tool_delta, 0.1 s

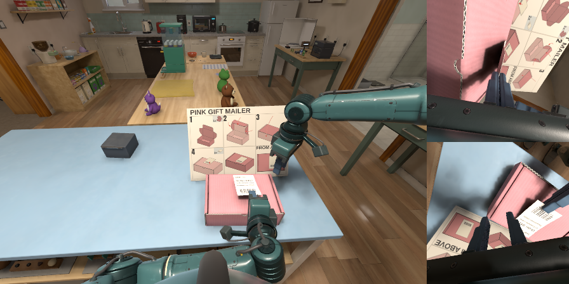R 215 408 376, 0 100 0, -71 0 -71, 30. L 123 469 311, 7 36 93, -2 -93 37, 0. Base. Head 0 39. Camera 584, 0 63 78, 100 0 0

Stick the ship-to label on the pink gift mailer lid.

R474520512500500499500 L501486500500500500499
